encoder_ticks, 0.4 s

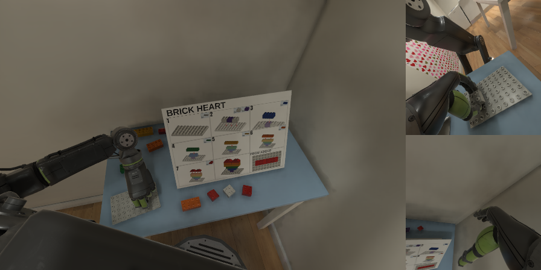R joints 109 17 -59 65 -118 104 -141, 585 -109 550, -1 0 -100, 100 0 -1, 96, tips 15 -12 123, 21 106 124, 4 106 125, -13 107 122, -28 104 102. L joints 11 57 -36 111 87 -95 -108, 236 268 30, -1 -1 -100, 82 57 -2, 27, tips 15 -25 124, 24 -67 125, 7 -67 125, -10 -43 56, -22 -41 51. Torso joints 472. Base. Camera 95 20 652, 58 15 -80, 25 -97 0
3283,2238,1375,2782,711,3231,449,96,15,-12,123,21,106,124,4,106,125,-13,107,122,-28,104,102,2174,2696,1633,3307,3039,966,814,27,15,-25,124,24,-67,125,7,-67,125,-10,-43,56,-22,-41,51,472,0,0,2048

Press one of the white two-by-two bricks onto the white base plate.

3283,2237,1375,2780,711,3231,449,96,15,-12,123,21,106,124,4,106,125,-13,107,122,-28,104,102,2173,2693,1631,3300,3036,969,809,12,16,-38,121,23,-60,123,6,-61,123,-11,-43,56,-21,-41,51,472,0,0,2048
